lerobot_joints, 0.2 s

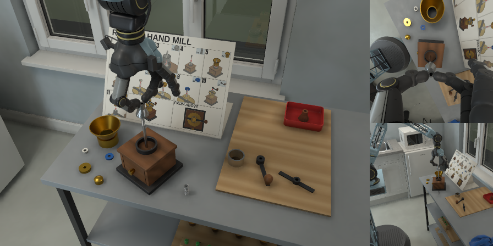R joints -10 24 -12 103 6 53 15, 699 2 244, 1 0 -100, 94 -35 1, 9, tips 0 -18 158, 30 95 176, 0 14 160, -30 94 177. Torso joints 520. Base. Camera 107 -351 769, 70 28 -66, 35 -94 -3
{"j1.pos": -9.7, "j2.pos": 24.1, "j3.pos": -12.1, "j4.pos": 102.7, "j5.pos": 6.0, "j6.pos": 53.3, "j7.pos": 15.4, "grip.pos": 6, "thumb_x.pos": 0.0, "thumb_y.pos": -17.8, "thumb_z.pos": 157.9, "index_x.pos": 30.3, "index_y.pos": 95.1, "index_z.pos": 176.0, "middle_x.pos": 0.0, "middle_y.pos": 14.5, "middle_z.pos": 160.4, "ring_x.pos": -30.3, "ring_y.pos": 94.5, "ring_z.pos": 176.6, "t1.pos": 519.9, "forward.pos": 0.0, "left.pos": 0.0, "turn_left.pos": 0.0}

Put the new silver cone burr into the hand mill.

{"j1.pos": -9.4, "j2.pos": 25.7, "j3.pos": -11.8, "j4.pos": 103.9, "j5.pos": 6.4, "j6.pos": 50.6, "j7.pos": 15.1, "grip.pos": 0, "thumb_x.pos": 0.0, "thumb_y.pos": -12.7, "thumb_z.pos": 155.0, "index_x.pos": 30.3, "index_y.pos": 94.8, "index_z.pos": 176.2, "middle_x.pos": 0.0, "middle_y.pos": 6.8, "middle_z.pos": 155.8, "ring_x.pos": -30.3, "ring_y.pos": 94.7, "ring_z.pos": 176.5, "t1.pos": 519.9, "forward.pos": 0.0, "left.pos": 0.0, "turn_left.pos": 0.0}
